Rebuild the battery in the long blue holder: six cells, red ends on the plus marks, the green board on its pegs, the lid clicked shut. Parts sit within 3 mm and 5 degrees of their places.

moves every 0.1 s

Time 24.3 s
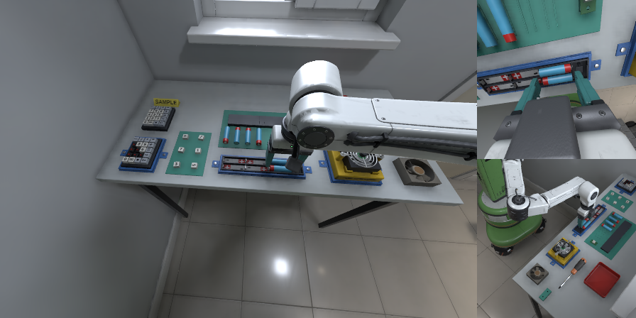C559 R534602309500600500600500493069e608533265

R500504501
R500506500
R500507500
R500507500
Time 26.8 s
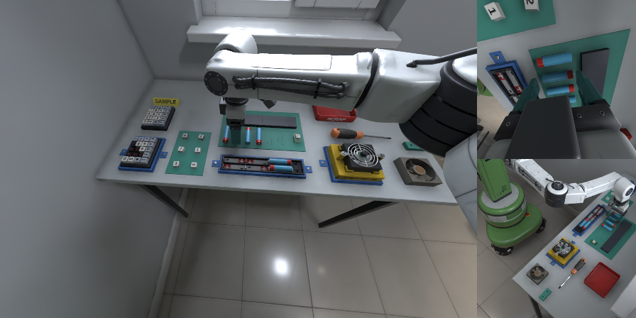C559 R502602339500600500507500600075e569531286

hold
R500500500
R500501500
R500505500
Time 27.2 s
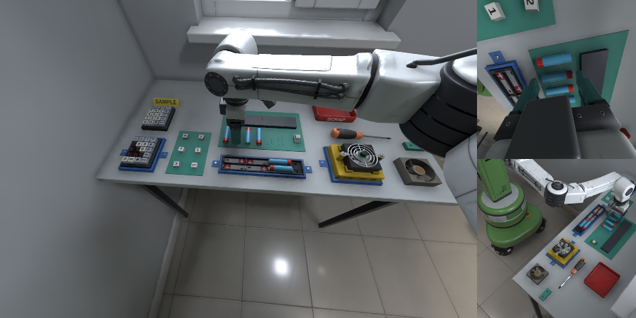C559 R502602339500600500507500600075e569531286

R499509501
R499507501
hold
hold
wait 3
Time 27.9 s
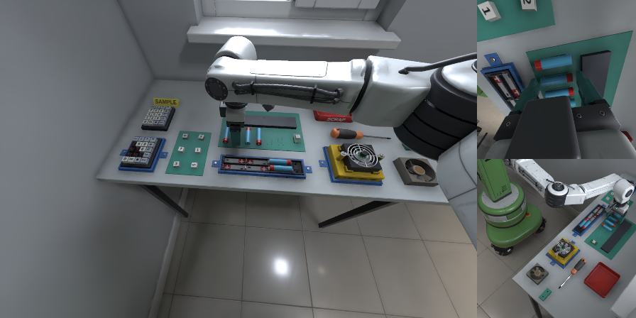C559 R501605339500600500507500600075e568533286

hold
hold
R500499500500500500482
hold
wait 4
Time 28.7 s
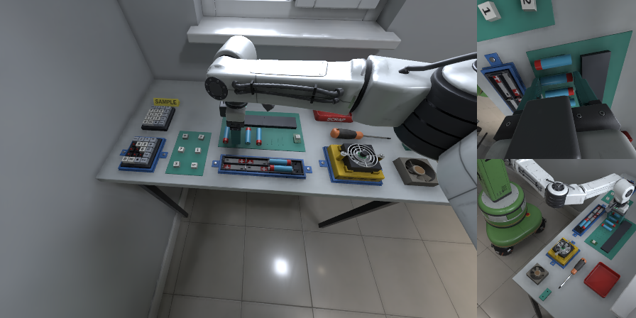C559 R501605339500600500507500600065e568533286

hold
hold
R500496500
R500490500500500500504
R500485497500506500500
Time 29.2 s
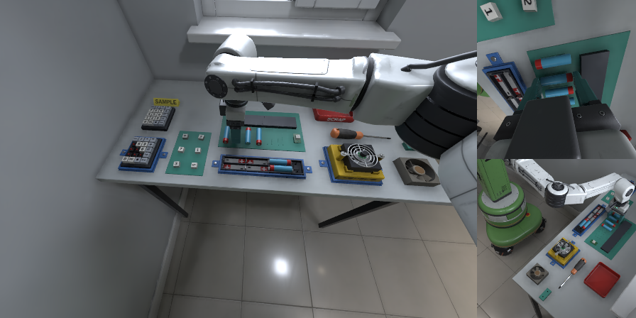C559 R501604339500600500507500600065e568532286

R500483490500516500500
R499485483500529500500e511489497
R498490476500542500500e513491496
R498495472500550500500e513495496
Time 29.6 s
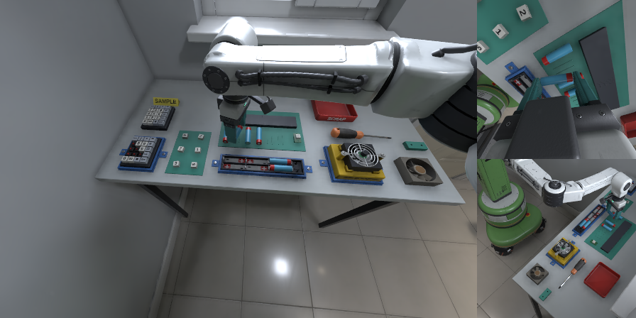C559 R501597333500600501546499589065e572528285

R498497471500553500500e512499496
R498499471500554500500e511502496
R498500471500554501500e511503496
R499501474500547501500e509502497
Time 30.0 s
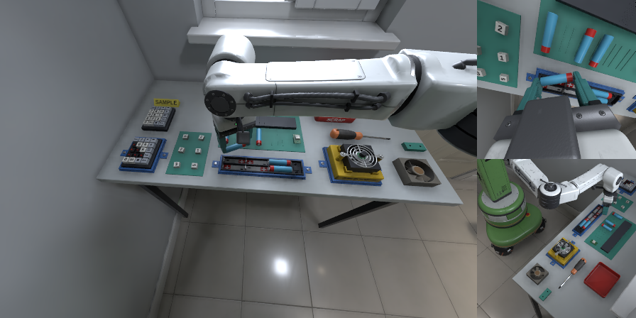C559 R500597322501600501592499540065e578529284

R499502479499537500500e507503497
R499503487499524500500e504503500
R500504495
R501505499
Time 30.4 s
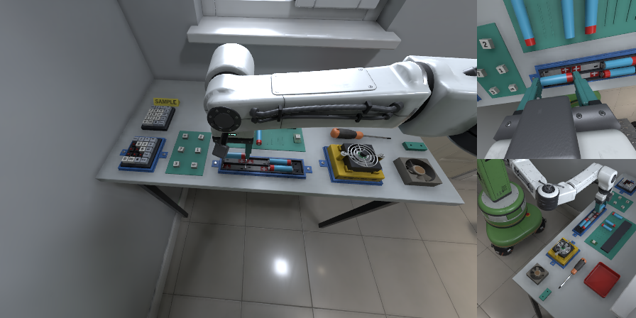C559 R500598314500600500600500494065e579529283

R500501500
hold
hold
R500499500500501500500
